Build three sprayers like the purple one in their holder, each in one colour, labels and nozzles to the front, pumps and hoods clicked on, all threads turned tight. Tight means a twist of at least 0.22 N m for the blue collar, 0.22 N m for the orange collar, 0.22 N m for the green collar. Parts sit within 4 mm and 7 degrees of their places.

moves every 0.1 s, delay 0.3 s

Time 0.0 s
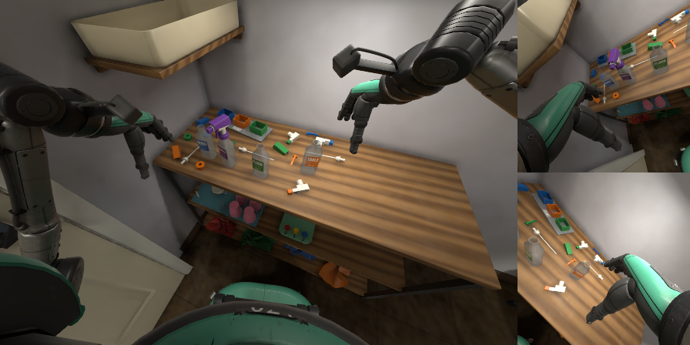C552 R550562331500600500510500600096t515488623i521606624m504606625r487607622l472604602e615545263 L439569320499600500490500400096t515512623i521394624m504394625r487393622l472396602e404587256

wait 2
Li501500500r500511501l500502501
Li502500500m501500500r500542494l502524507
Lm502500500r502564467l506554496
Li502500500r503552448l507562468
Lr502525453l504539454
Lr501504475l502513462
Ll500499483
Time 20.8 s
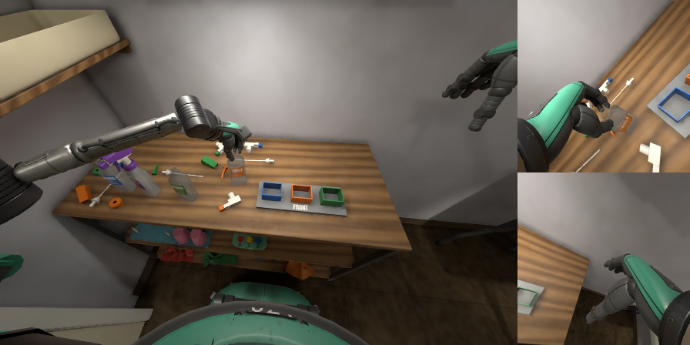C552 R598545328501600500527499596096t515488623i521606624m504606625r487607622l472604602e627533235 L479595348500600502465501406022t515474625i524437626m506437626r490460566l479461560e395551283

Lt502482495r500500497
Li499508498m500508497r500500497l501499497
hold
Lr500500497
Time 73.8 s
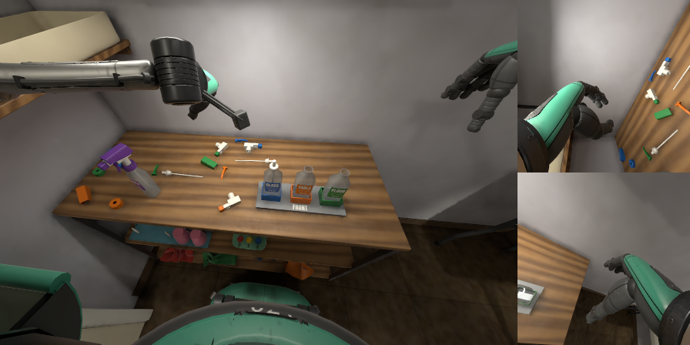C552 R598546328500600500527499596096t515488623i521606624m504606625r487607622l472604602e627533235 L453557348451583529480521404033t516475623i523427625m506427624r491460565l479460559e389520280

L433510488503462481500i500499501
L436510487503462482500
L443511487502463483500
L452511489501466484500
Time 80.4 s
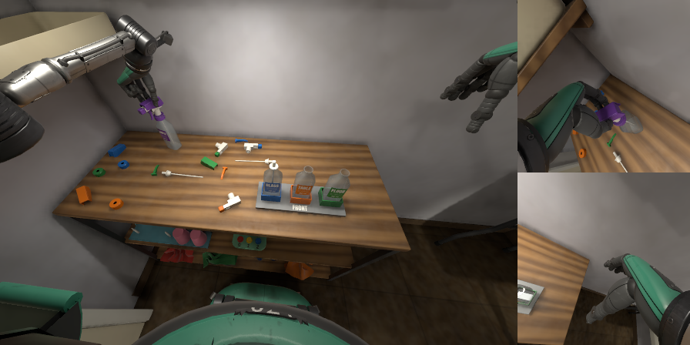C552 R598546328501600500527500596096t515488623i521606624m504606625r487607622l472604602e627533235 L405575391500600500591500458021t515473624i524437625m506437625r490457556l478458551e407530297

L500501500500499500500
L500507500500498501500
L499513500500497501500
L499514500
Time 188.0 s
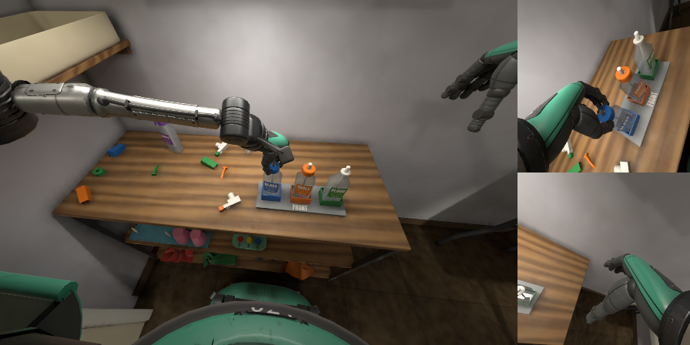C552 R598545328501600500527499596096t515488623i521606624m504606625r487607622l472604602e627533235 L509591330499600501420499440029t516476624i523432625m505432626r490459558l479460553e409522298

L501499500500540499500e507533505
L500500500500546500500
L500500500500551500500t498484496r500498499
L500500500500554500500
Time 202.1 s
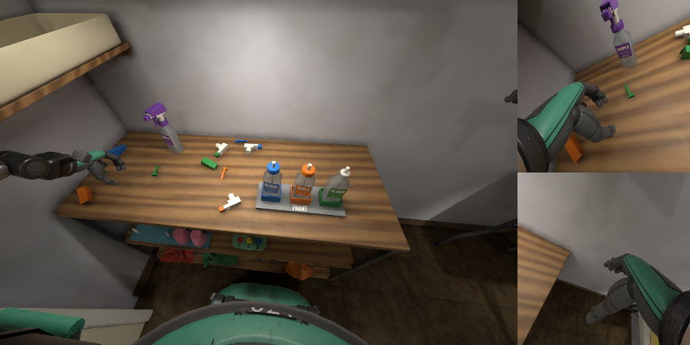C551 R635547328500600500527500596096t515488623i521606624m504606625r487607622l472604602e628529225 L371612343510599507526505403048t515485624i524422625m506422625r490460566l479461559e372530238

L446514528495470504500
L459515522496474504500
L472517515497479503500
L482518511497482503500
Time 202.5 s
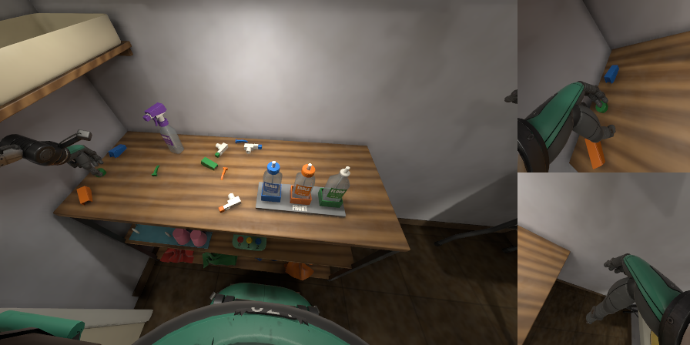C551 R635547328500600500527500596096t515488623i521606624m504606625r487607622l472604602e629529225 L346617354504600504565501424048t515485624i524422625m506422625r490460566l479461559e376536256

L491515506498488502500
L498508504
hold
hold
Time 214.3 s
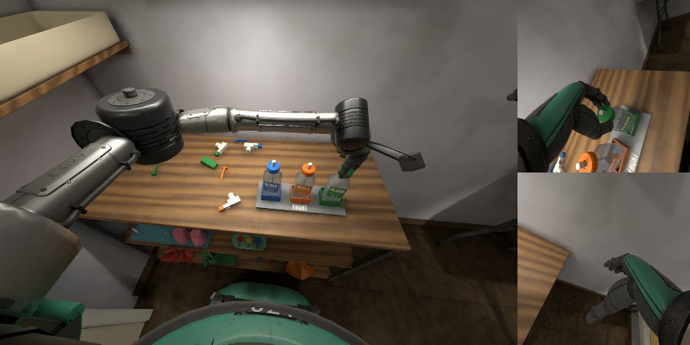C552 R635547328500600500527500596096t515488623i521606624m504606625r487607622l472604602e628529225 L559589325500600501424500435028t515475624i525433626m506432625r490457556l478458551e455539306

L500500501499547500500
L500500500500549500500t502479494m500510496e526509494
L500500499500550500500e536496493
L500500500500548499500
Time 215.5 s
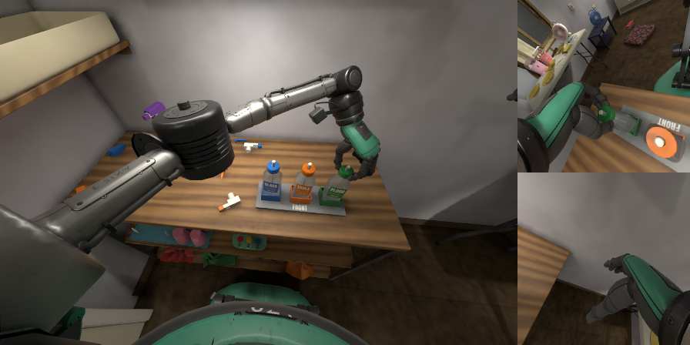C552 R635547328500600500527500596096t515488623i521606624m504606625r487607622l472604602e628529225 L559590325500600499433501574028t516475624i525433626m506432625r490457556l478458551e477540299

hold
hold
hold
Lt500488497i499507498m500505498
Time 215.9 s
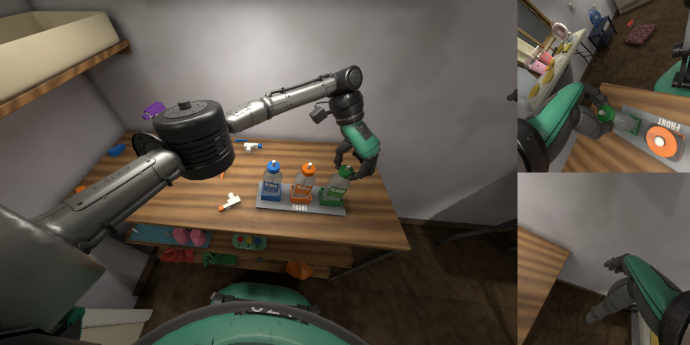C552 R635547328500600500527500596096t515488623i521606624m504606625r487607622l472604602e628529225 L559590325500600500433500574028t516475624i525433626m506432625r490457556l478458551e477540299

Lt500499500i500501500m500501500
Lt500501500i500499500m500499500
Lt500501500i500498500m500498500
Lt500501500i500498500m500498500
Lt500502500i500497500m500497500
Lt500504500i500494500m500496500r500501502l500501501
Li499495500r500501504l501502505
Lt500501500r500501504l500501504
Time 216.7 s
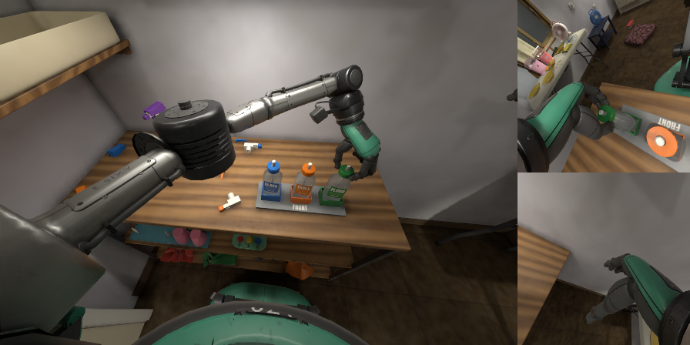C552 R635547328500600500527500596096t515488623i521606624m504606625r487607622l472604602e628529225 L559590325500600500433500574034t516478624i525430626m506429625r490457556l478458551e477540299

Li499500500r500502506l501502504
L500500500501492500500l500501504e486499506
L500500500501475500500r500501505l501501504
L499500500500461500500r500500502
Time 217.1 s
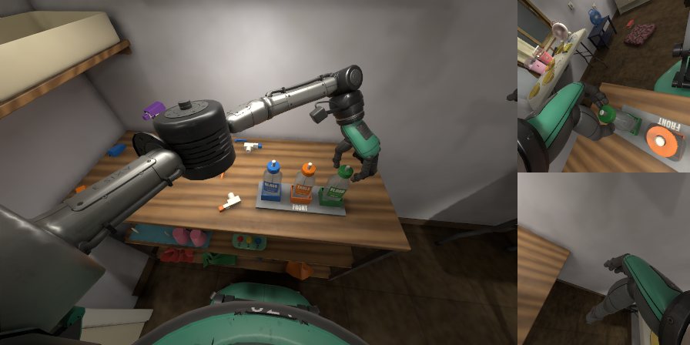C552 R635547328500600500527500596096t515488623i521606624m504606625r487607622l472604602e628529225 L559590325500600500433500574040t515481624i524425626m506426625r490459561l478460555e477540299

L498500499499454499500r500500502e452496516
L499499500500452499500l500500501
L500499499500453499500
L501499499500456499500
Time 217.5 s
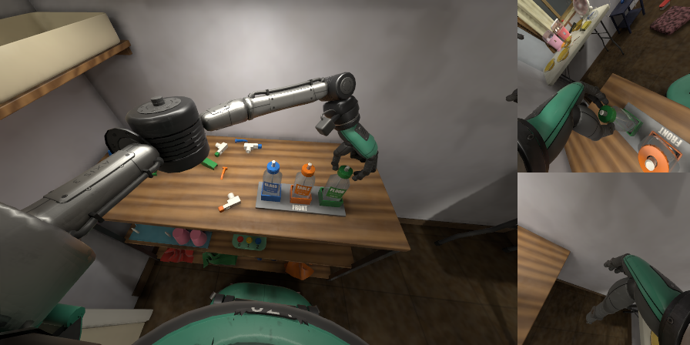C552 R635547328500600500527500596096t515488623i521606624m504606625r487607622l472604602e629529225 L559590325499600501407499536040t515481624i524426626m506426625r490460565l479461559e461540305

L500500498499457500500e493484502
L500500498499455500500e501505500
L501500499500451500500e510518498
L501499501501447500500
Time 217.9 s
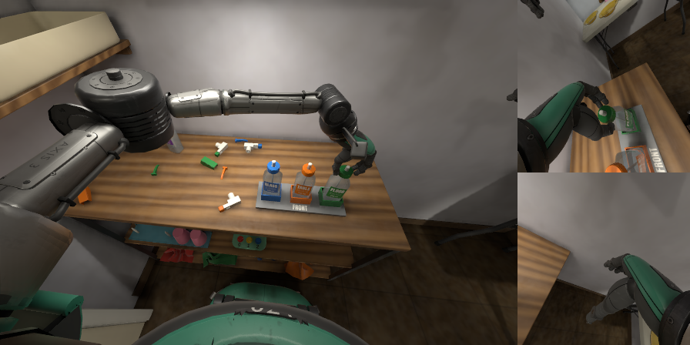C552 R635547328500600500527500596096t515488623i521606624m504606625r487607622l472604602e628529225 L559590325499600501404500473040t515481624i524426626m506426625r490460566l479461559e452532307

L501499501501444500500
L501499500500443500500
L501499500500442501500e548501485
L500500500500442501500
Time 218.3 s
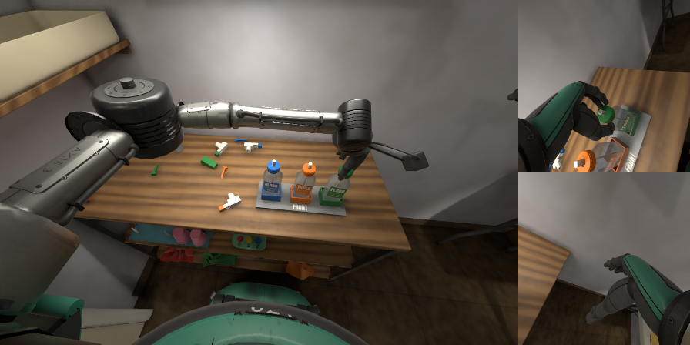C552 R635547328500600500527500596096t515488623i521606624m504606625r487607622l472604602e629529225 L559589325500600500445500416040t515481624i524426626m506426625r490460566l479461559e459536306

L500500499500443501500t500499500i500503500m500501500e553501476
L499500498500459501500t500495500i500506500m500505500
L499499498500480502500i500507500
Lt499495500i500507500m500505500
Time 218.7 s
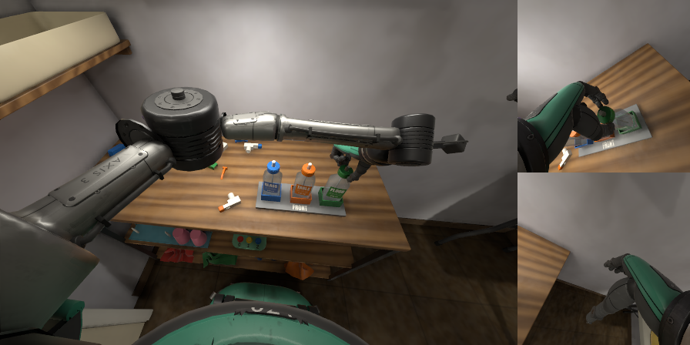C552 R635547328500600500527500596096t515488623i521606624m504606625r487607622l472604602e628529225 L559590326501600500512500401040t515481624i524426626m506426625r490460566l479461559e474537301

Lt499501500i500507500m501500500
Lt500496499i500503499m500502499
Lt501489497i499504498m500504498r500500498l500499498
Lt501485497i499505498m500506498r500500497l501500497
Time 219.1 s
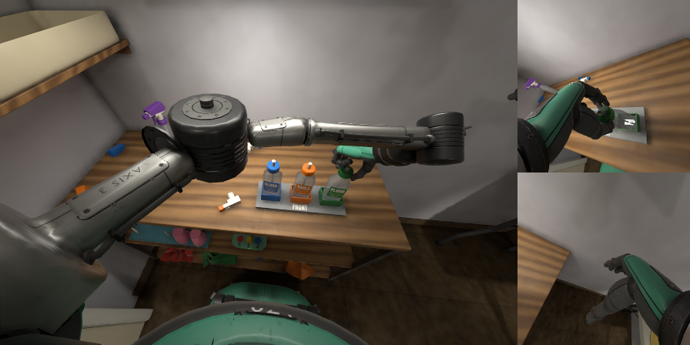C552 R635546328500600500527500596096t515488623i521606624m504606625r487607622l472604602e628529225 L559589325500600500539501408031t515478625i524433626m506430626r490460566l479461559e484537296

L500500500500501500500t501489498m500505499l501499497
L500500500500516500500t501489498r500500497l501499497e486495508
L499500501500537500500i499507499r500500497
L499500500499552500500i499507498l500500498e452503522
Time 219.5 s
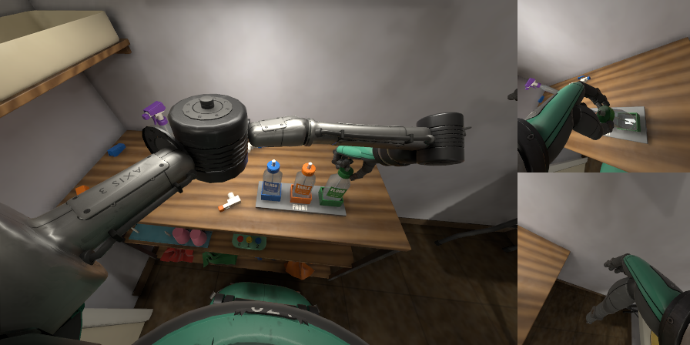C552 R635547328500600500527500596096t515488623i521606624m504606625r487607622l472604602e628529225 L559589325499600500538500408029t516476624i524433626m506430625r490460563l479461557e484537296

L499500499499556499500t500487497i499508498m500506498r500500497l500500498
L499500499499557499500t499486497i499509498m500507498l500500498
L499500499500557499500t499485497i499509498r500499497l500499498
L500500499500555499500l500499498e465502507
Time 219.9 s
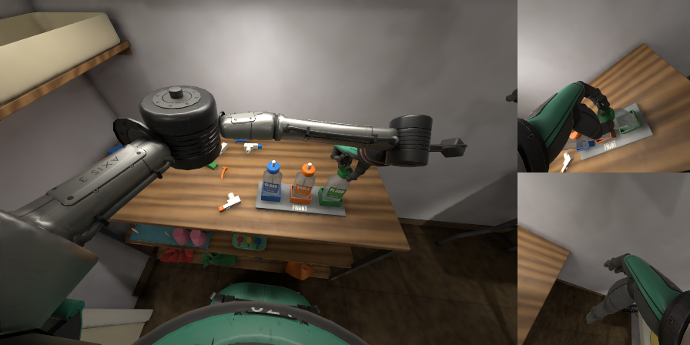C552 R635547328500600500527500596096t515488623i521606624m504606625r487607622l472604602e629529225 L559590325499600500477500403029t516476624i524433626m506431625r490460560l479460554e468538303

L500500500500552499500
L500500501499550499500t501485496r499499498l500499499
L500500501499548499500
L500500501500548499500
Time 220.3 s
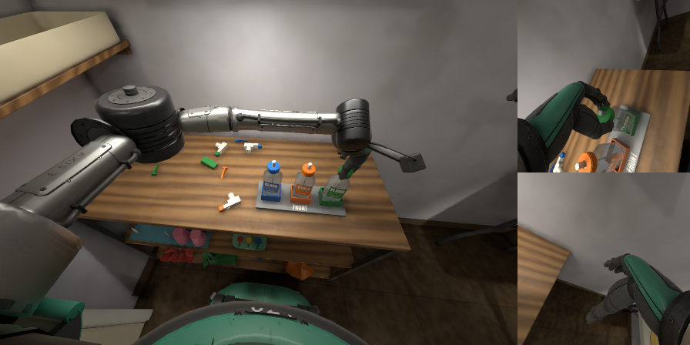C552 R635547328500600500527500596096t515488623i521606624m504606625r487607622l472604602e629529225 L559590325499600501416500446028t515476624i524433626m506431625r491459557l479459552e454538306

L500500501500548499500t500485496r500498499
L500500500499549500500e530507493
L500501500499548500500e541493493
L501500501499547500500e549485487
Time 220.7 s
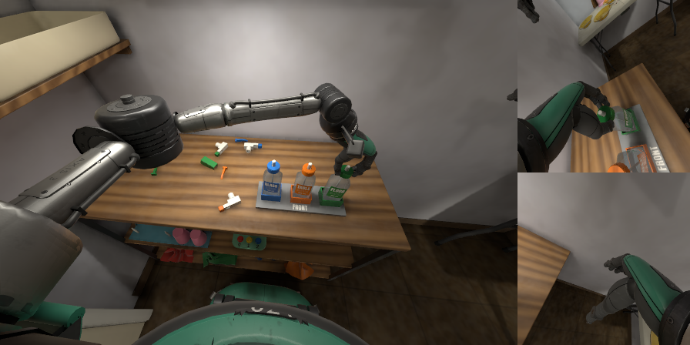C552 R635547328500600500527500596096t515488623i521606624m504606625r487607622l472604602e629529225 L559590325500600501401500511028t516476624i524433626m506431625r490458556l478458551e455543305

L501500501500541500500
L500500500500525500500
L500500499
hold
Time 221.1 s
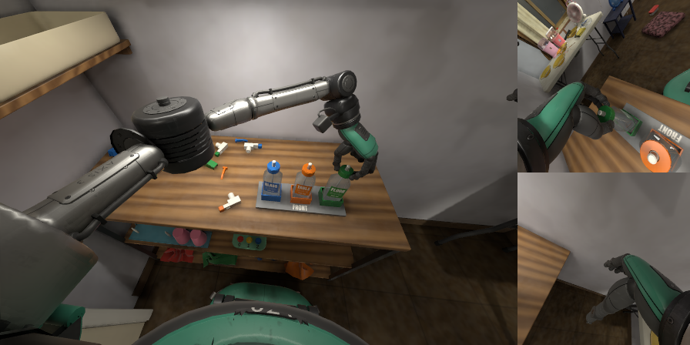C552 R635547328500600500527500596096t515488623i521606624m504606625r487607622l472604602e628529225 L559590325500600500427500569028t516476624i524433626m506431625r490457556l478458551e474540301

hold
hold
Lt499486497i498508498m500506498
Lt500494499i499503499m500503499
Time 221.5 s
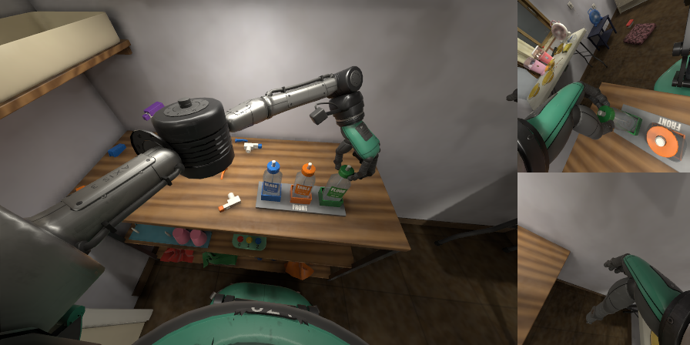C552 R635547328500600500526500596096t515488623i521606624m504606625r487607622l472604602e629529225 L559590325500600500433500574028t516476624i524433626m506431625r490457556l478458551e477540299

Lt500501500i500499500m500499500
hold
Lt500501500i500498500m500498500
Lt500502500i500498500m500498500
Lt500504500i500496500m500496500
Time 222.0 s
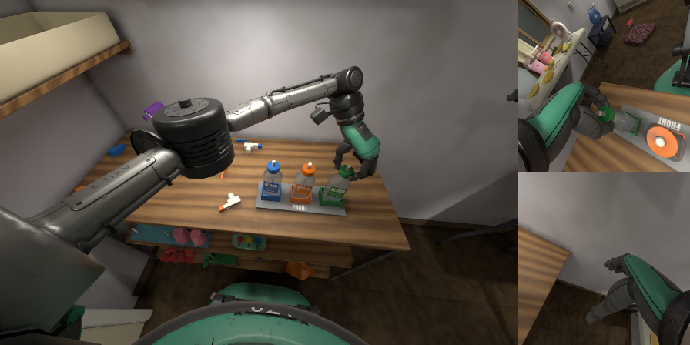C552 R635547328500600500527500596096t515488623i521606624m504606625r487607622l472604602e628529225 L559590325500600500433500574032t516478624i524432626m506430625r490457556l478458551e477540299

Lt499504500i500494500r500502504l501502502
Lt499502500l500501503
Lt499500500i500498500r500502507l501502506
Lr500500504
L500499500500487500500r500500502l500500503
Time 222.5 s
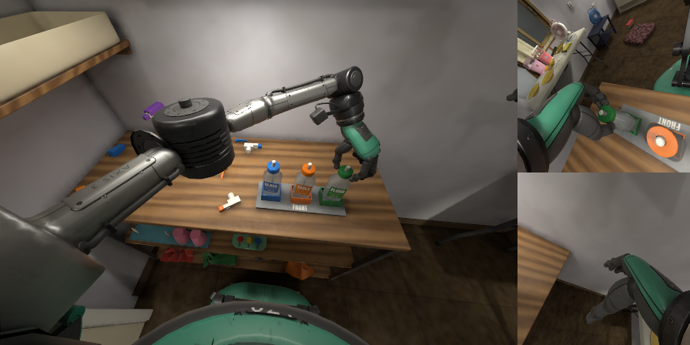C552 R635547328500600500527500596096t515488623i521606624m504606625r487607622l472604602e628529225 L559590325500600500433500574040t516481624i524427626m506426625r490458558l479459552e477540299

L500499500500470500500r500500502l500500502e457502516
L498500501500458499500l500500502
L498500500500454499500r500500502
L499499499500453499500r500500502e463482510
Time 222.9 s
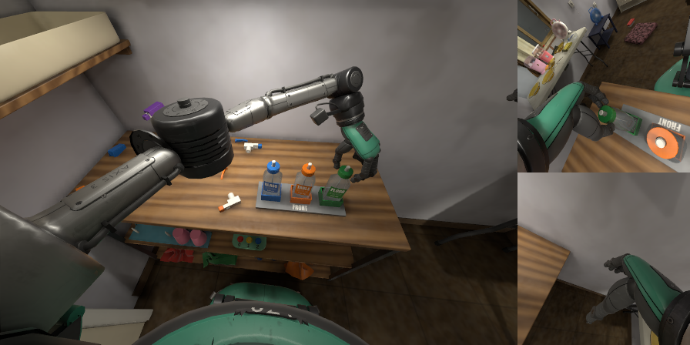C552 R635547328500600500527500596096t515488623i521606624m504606625r487607622l472604602e628529225 L559590325499600501425499566040t515481624i524426626m506426625r490459563l479460557e469540302

L500499499500455499500
L500499499499456499500r500501501
L500500499499457500500r500501501e495485501
L501500499499455500500e502508499
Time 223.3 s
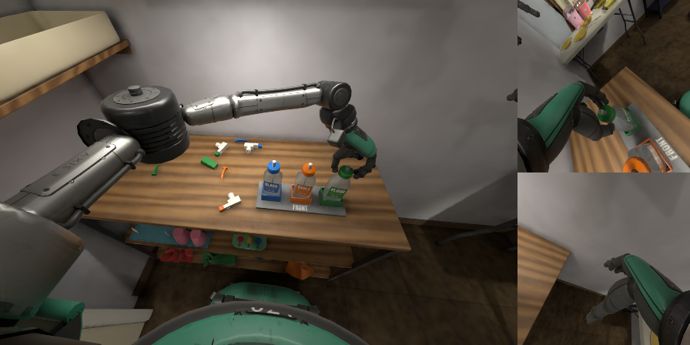C552 R635547328500600500527500596096t515488623i521606624m504606625r487607622l472604602e629529225 L559590325499600501400499508040t515481624i524426626m506426625r490459565l479461559e454534307

L501500499500452500500e511518498
L501499500501448500500
L501500500501445500500e533511493
L501499500501443500500
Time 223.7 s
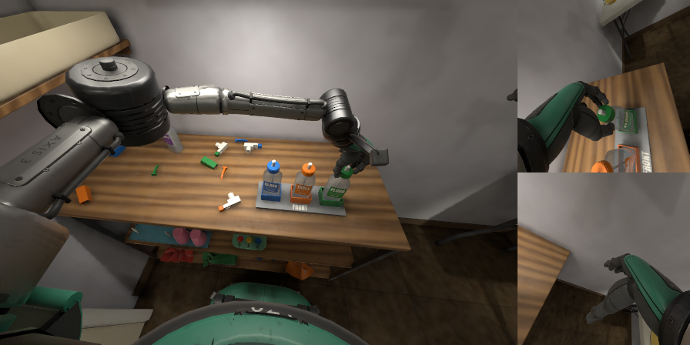C552 R635547328500600500526500596096t515488623i521606624m504606625r487607622l472604602e628529225 L559590325500600500414500448040t515481624i524426626m506426625r490460566l479461559e454534307

L500499500500442501500
L500500500500442501500
L500500500500444501500t500498500i500503500m500502500e552503476
L499500499500461501500t500495500i500507500m500505500
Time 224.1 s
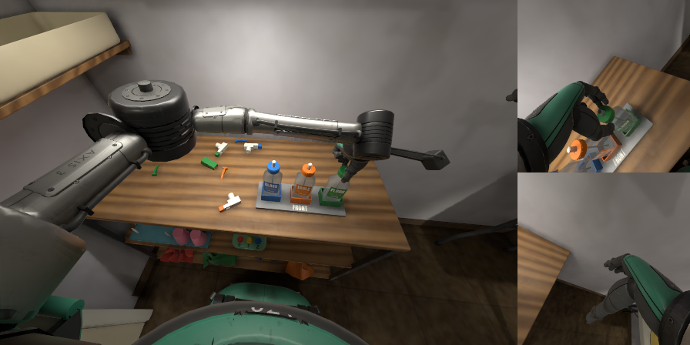C552 R635547328500600500527500596096t515488623i521606624m504606625r487607622l472604602e628529225 L559590325501600501474501403040t515481624i524426626m506426625r490460566l479461559e469538303

L498500499500482501500
L498500499t500496500i500507499m500505500
Lt500501500i500507499m500501500
Lt500496499i499504499m500502499
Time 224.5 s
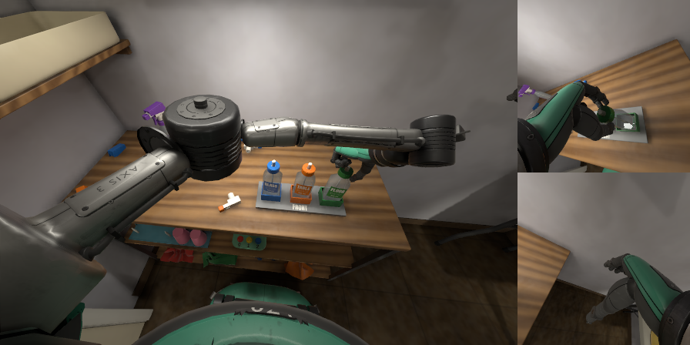C552 R635547328500600500527500596096t515488623i521606624m504606625r487607622l472604602e628529225 L559590325500600501537501407034t515478624i524430626m506428625r490460566l479461559e483538296

Lt501488498i499505499m500504499r500500497l500500498
Lt501486497m500505498
L500499500499501500500t501488498m500504499r500500497l501500497
L500500500499518500500i499506498m500505498r500500497
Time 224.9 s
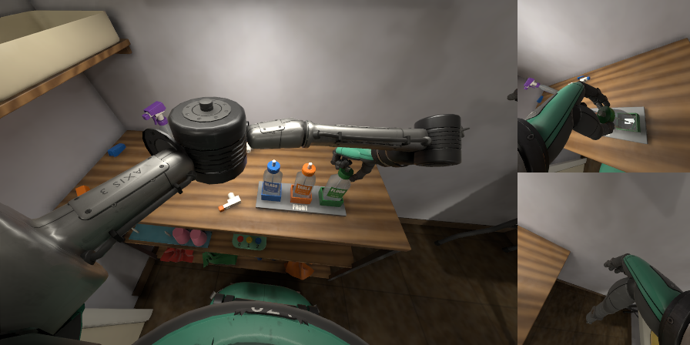C552 R635547328500600500527500596096t515488623i521606624m504606625r487607622l472604602e629529225 L559590325500600501538500408031t515478624i524434626m506431625r490460566l479461559e483538296

L500500500500539500500t500488497i499507498r500500497l501499498e465494519
L499500500500553500500m500506498r500500497l501499498
L498500500500556500500t500486496i499508498m500506498r500500497l500500498
L499500500500557500500t500484496i499509498m500507498l500500498e453497515
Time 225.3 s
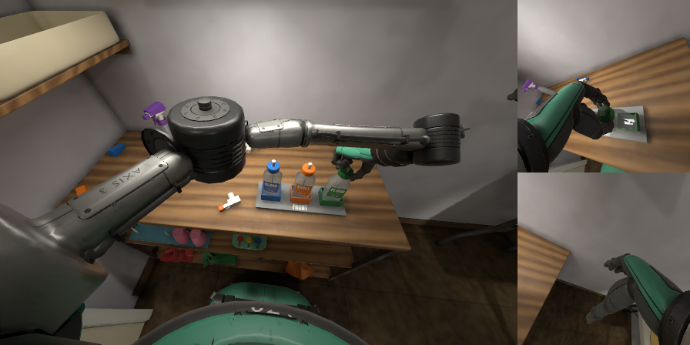C552 R635547328500600500527500596096t515488623i521606624m504606625r487607622l472604602e628529225 L559590325500600500523500403029t516476624i524433625m506431625r490460562l479460556e477537300

L500500499499557500500r500499497l500500498
L500500499499554499500l500499498
L499500500499551499500i498509498e475500504
L499499500499549499500
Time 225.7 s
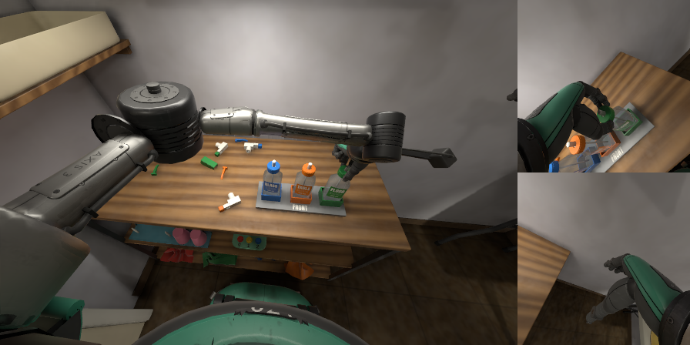C552 R635547328500600500526500596096t515488623i521606624m504606625r487607622l472604602e629529225 L559590325499600501456500410029t516476624i524433625m506431625r490460559l479460554e463536305

L500499501499547499500r499499499l500499499
L501500501499546499500
L500500501500547499500
L500500500500549499500r500498499e529509493
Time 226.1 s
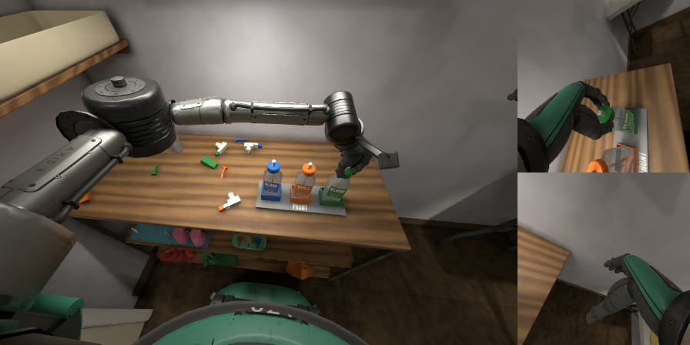C552 R635547328500600500527500596096t515488623i521606624m504606625r487607622l472604602e629529225 L559590325499600501407499463028t515476624i524433626m506431625r491459557l479459552e453536307

L500500500500549500500e539495491
L500499501500547500500
L500499501500540500500
L500499500500524500500
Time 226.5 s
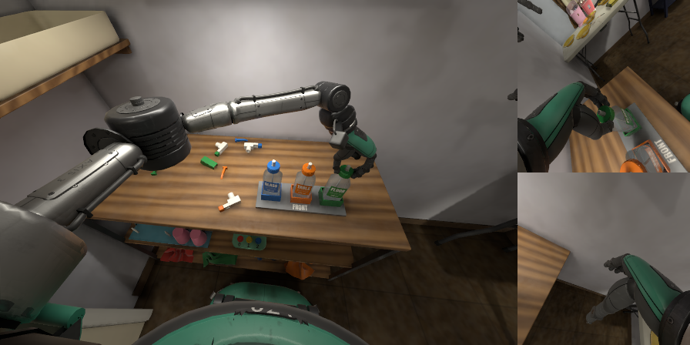C552 R635547328500600500526500596096t515488623i521606624m504606625r487607622l472604602e629529225 L559590325500600500407500536028t515476624i524433626m506431625r490458556l478458551e463541304

L500499500500509500500
hold
hold
hold
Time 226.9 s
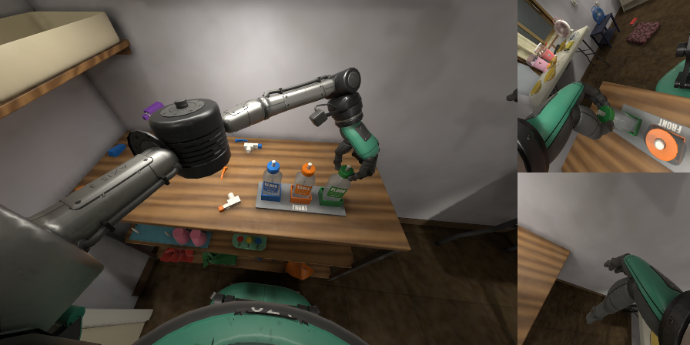C552 R635547328500600500527500596096t515488623i521606624m504606625r487607622l472604602e628529225 L559590325500600500432500574028t515476624i524433626m506431625r490457556l478458551e476540299

hold
Lt500490498i499506499m500505499
Lt500498500i500501500m500501500
Lt500501500i500499500m500499500
